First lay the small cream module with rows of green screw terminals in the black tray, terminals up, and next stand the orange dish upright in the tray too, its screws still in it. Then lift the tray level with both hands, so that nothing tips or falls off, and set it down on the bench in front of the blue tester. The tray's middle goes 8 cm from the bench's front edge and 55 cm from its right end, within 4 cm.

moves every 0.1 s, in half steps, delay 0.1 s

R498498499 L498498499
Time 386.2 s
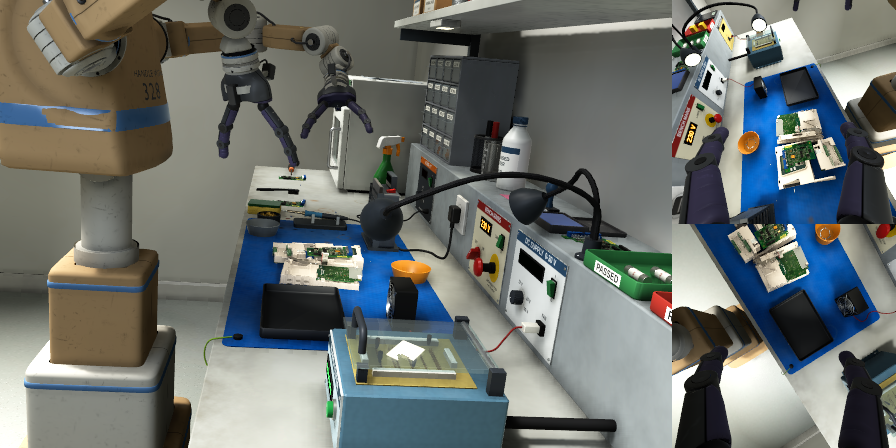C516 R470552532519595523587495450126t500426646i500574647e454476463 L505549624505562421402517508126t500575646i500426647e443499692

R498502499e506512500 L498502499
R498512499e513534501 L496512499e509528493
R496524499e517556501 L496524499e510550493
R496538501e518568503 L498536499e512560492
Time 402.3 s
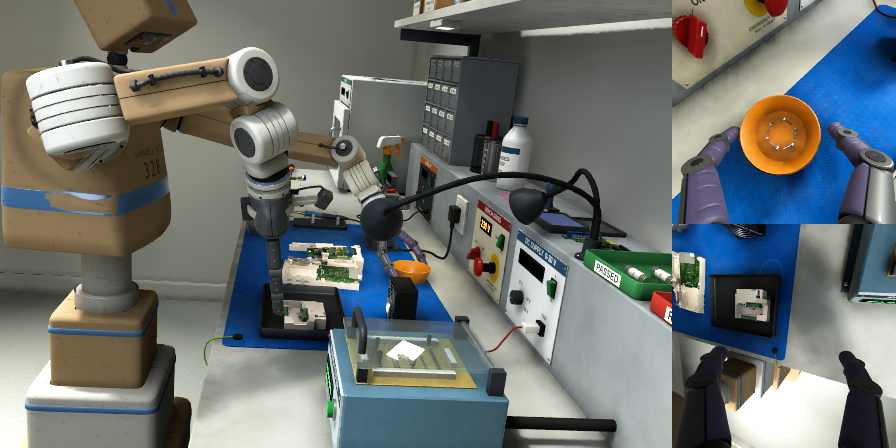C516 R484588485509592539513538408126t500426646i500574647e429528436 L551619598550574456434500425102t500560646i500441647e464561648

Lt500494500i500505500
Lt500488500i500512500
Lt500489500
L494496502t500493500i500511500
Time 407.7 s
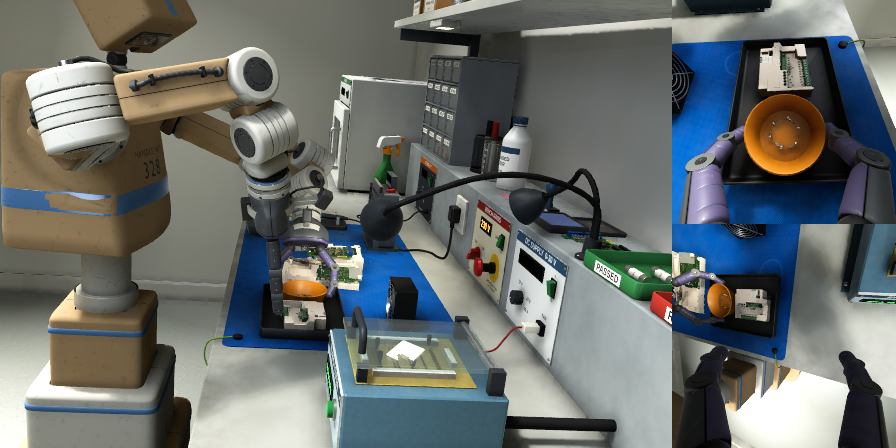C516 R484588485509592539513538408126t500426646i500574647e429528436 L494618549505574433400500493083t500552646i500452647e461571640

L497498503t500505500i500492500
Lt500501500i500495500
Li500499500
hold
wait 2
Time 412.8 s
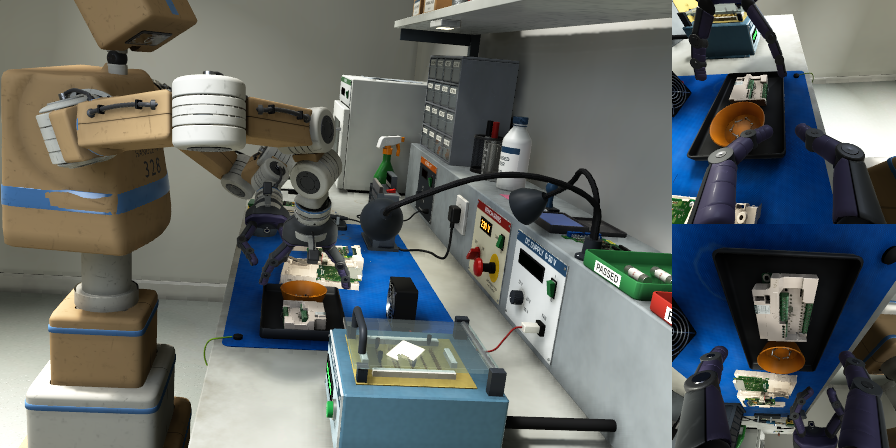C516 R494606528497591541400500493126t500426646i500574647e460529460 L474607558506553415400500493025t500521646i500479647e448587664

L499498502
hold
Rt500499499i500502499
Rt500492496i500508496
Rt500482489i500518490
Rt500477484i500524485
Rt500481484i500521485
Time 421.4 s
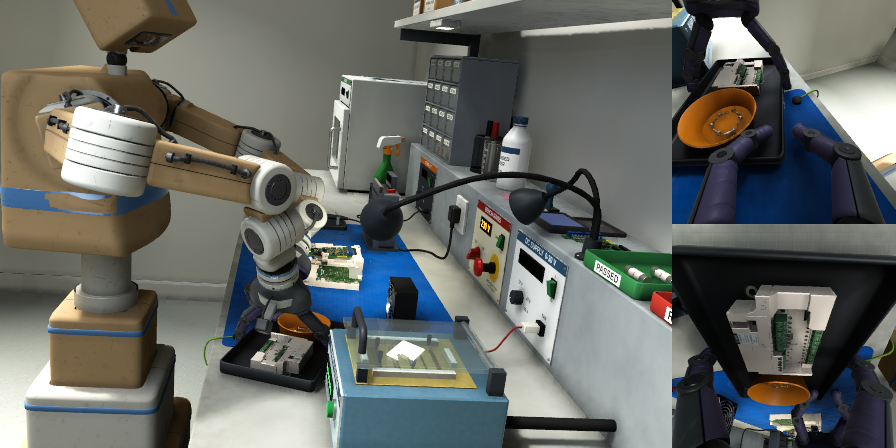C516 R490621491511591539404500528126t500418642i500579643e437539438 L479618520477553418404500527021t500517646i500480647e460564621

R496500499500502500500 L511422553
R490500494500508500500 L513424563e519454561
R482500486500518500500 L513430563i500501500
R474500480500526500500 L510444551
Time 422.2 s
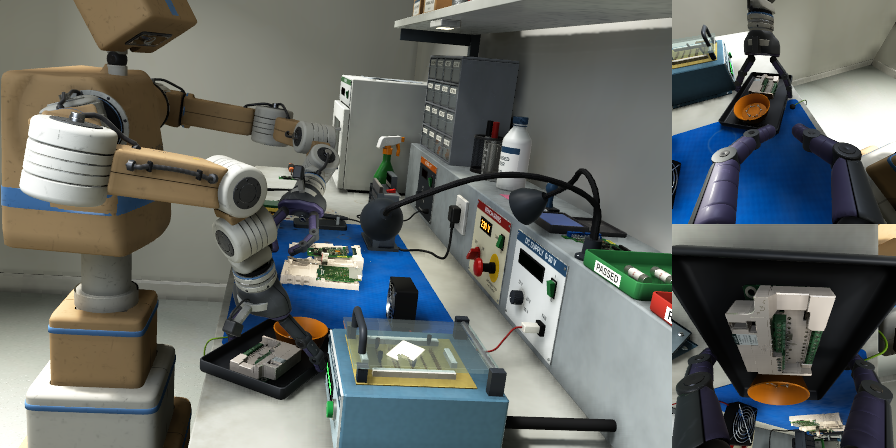C516 R484621486520591536413500549126t500418642i500579643e425542433 L484594538477553418404500527018t500517646i500483647e466551642

R469502440
R474502437498498501500
R484502442498488501500
R493502454498478501500
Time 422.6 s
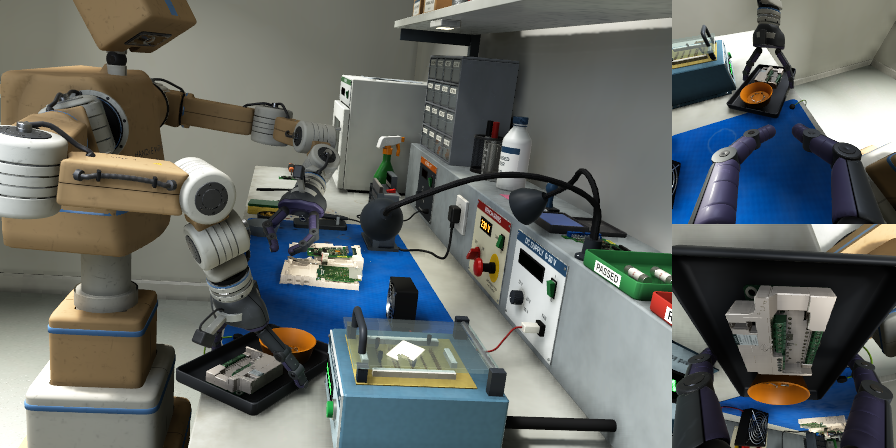C516 R479621474522591535416500554126t500418642i500580643e414545430 L484594538477553418404500527018t500517646i500483647e466551642

R498502463498470501500
R501502473498466501500
R500502479500464500500
R501502483500462500500
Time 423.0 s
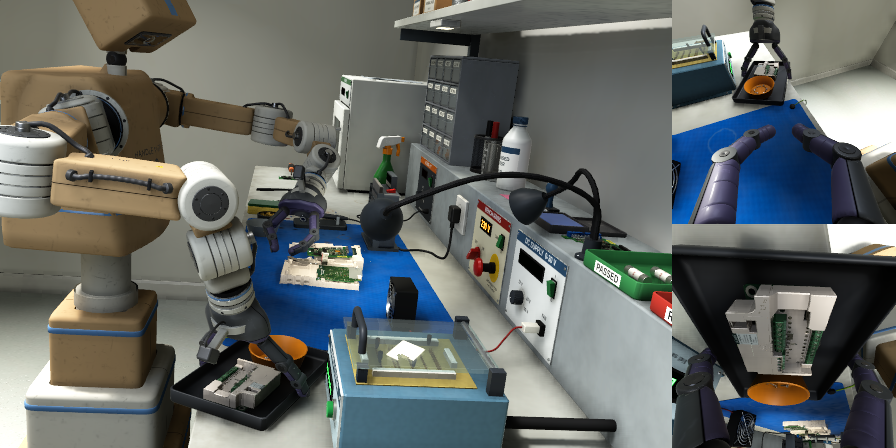C516 R479621465516591538407500537126t500418641i500579643e415545430 L484594538477553418404500527018t500517646i500483647e466551641

R502502485498462501500
R503502487498464501500i500457508
R503500489500468500500
R501500489500472500500
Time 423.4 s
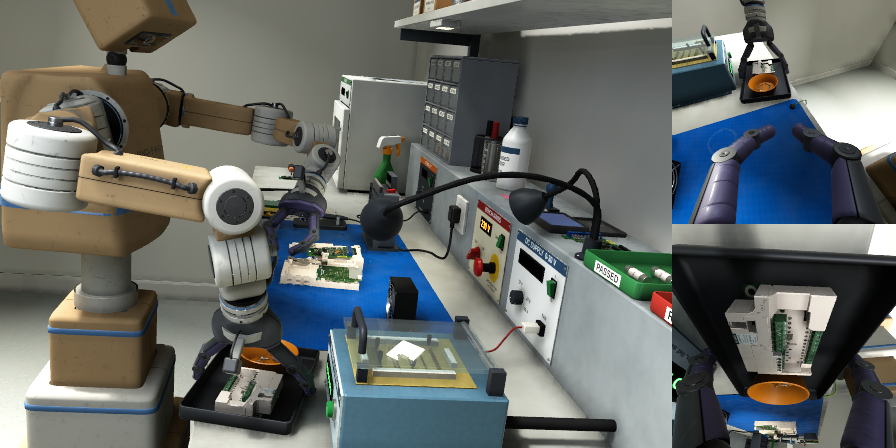C516 R480622462506591541401501512126t500418642i500579643e423543432 L484594538477553418404500527018t500517646i500483647e466551642

R500500494498476501500
R499500496498482501500
R498500499500488500500
hold
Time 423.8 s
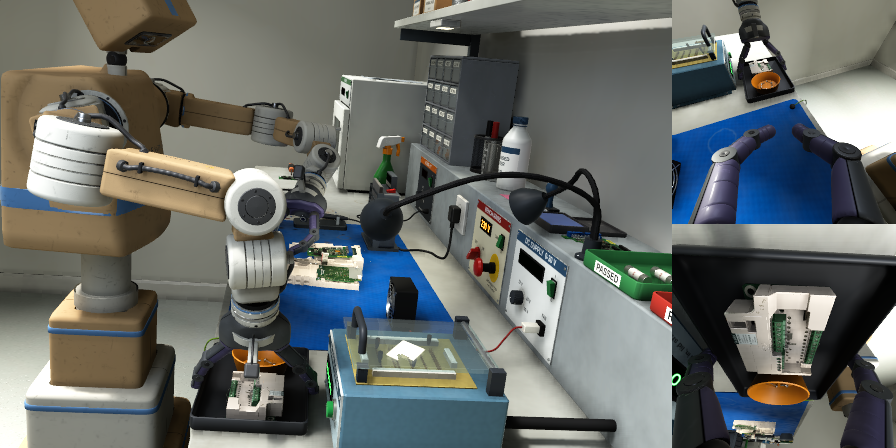C516 R480622459499591541400500496126t500418641i500579643e429542434 L484594538477553418404500527018t500517646i500483647e466551642

hold
R498496501500500500500
hold
R497496503
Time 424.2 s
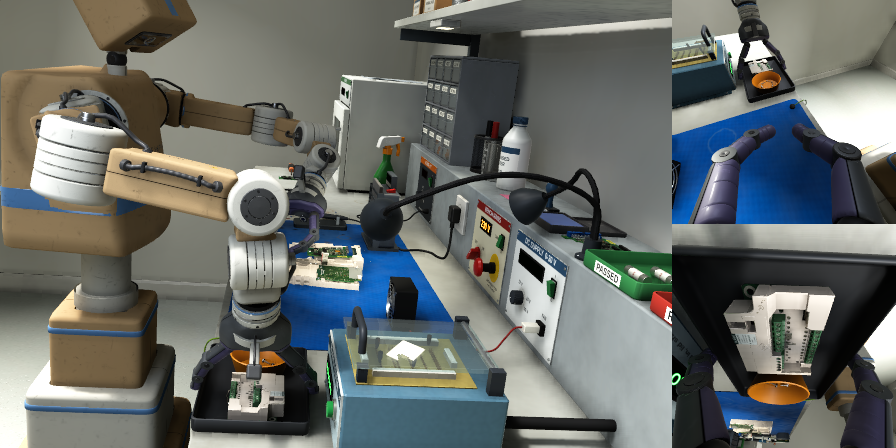C516 R480622459498591541400500495126t500418642i500579643e429542434 L484594538477553418404500527018t500517646i500483647e466551642

L497496503
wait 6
Rt500518507i500472508
Rt500504502i500494503
Rt500499499i500501499
Rt500497498i500503498
Rt500493494i500506495
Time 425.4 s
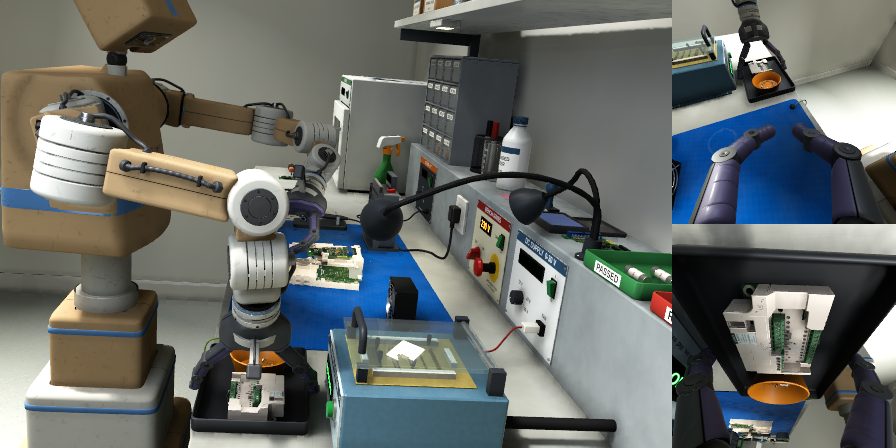C516 R480622459498591541400500494126t500416641i500581642e429542434 L484594538477553418404500527018t500517646i500483647e466551642

Rt500492494i500509494
Rt500495497i500507496
Rt500499500i500503499
R498492501t500502501
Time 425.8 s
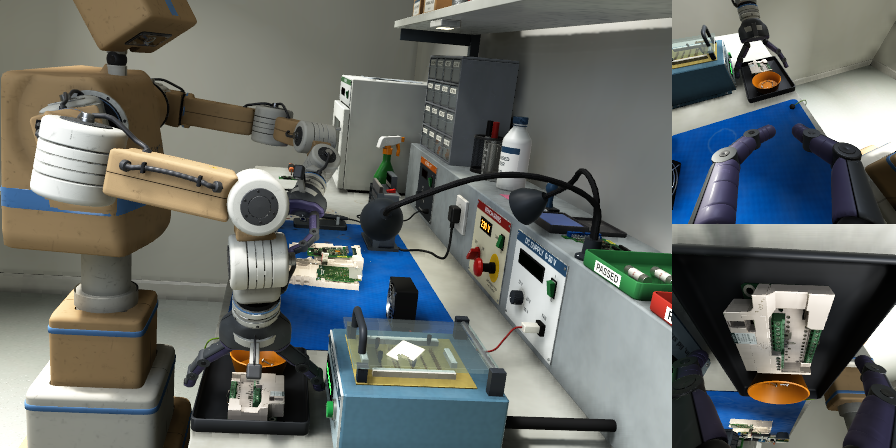C516 R480621459498591541400500494126t500408635i500589637e429542434 L484594538477553418404500527018t500517646i500483647e466551642

R498478501500498500500
R498460501
R498444499
R496438495i500500499
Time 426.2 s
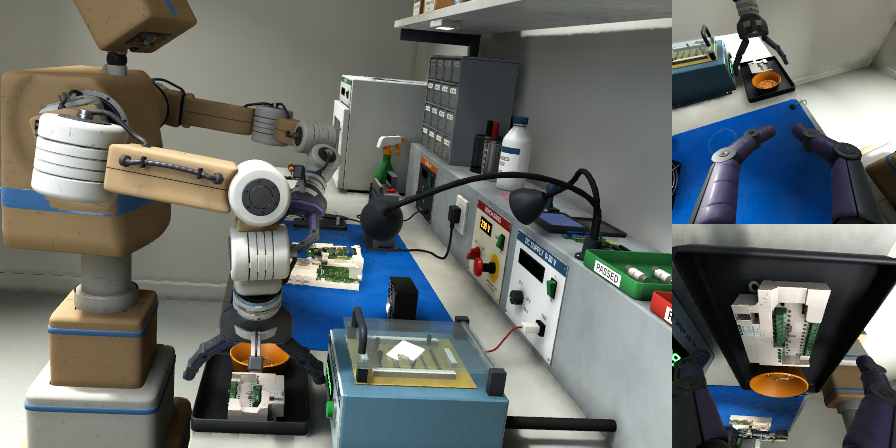C516 R480617459498591541400501493126t500410636i500589637e429540434 L484594538477553418404500527018t500517646i500483647e466551642

R498442492
R498454494
R497474497
hold
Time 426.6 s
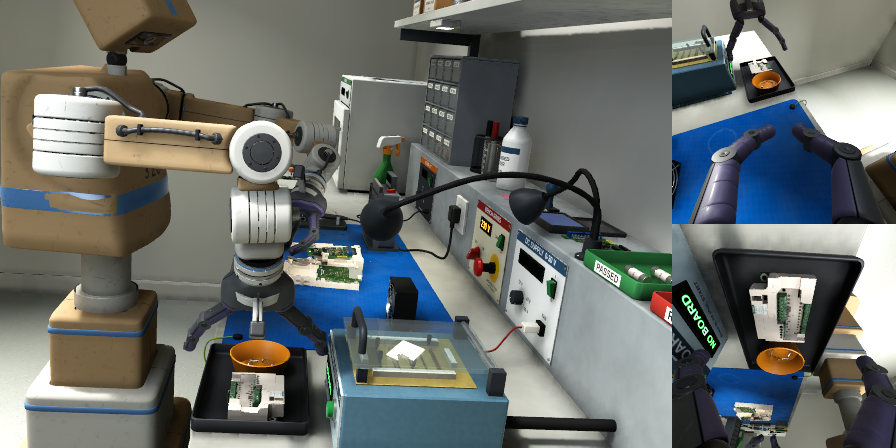C516 R480606457498591541400501493126t500410636i500589637e429534435 L484594538477553418404500527018t500517646i500483647e466551642

hold
hold
hold
hold
R497498505
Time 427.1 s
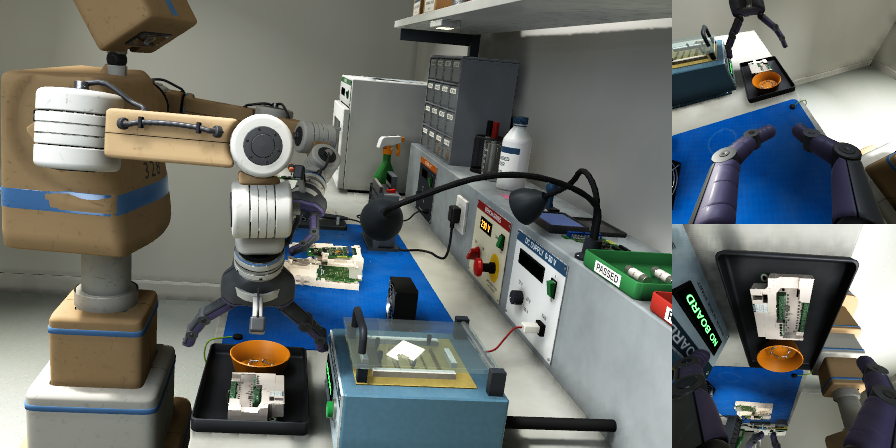C516 R480605457498591541400500493126t500410636i500589636e429533435 L484594538477553418404500527018t500517646i500483647e466551642

hold
hold
hold
hold
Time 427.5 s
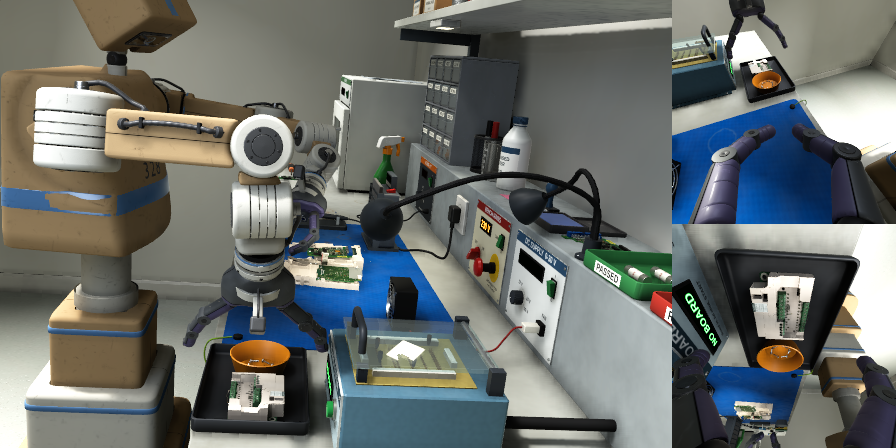C516 R480605457498591541400500493126t500410636i500589636e429533435 L484594538477553418404500527018t500517646i500483647e466551642

hold
hold
hold
hold
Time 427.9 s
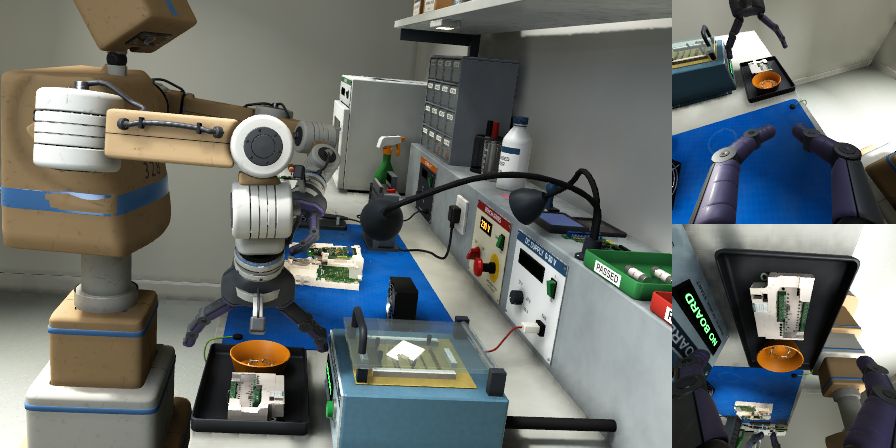C516 R480605457498591541400500493126t500410636i500589636e429533435 L484594538477553418404500527018t500517646i500483647e466551642

hold
hold
hold
hold
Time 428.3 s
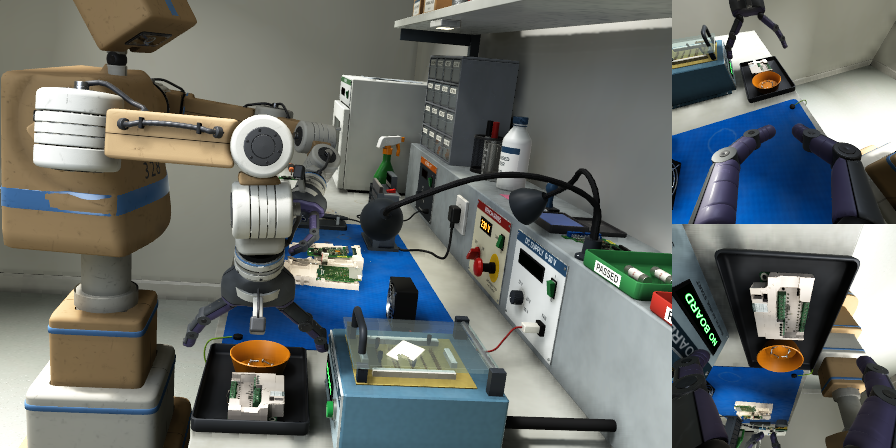C516 R480605457498591541400500493126t500410636i500589636e429533435 L484594538477553418404500527018t500517646i500483647e466551642

done
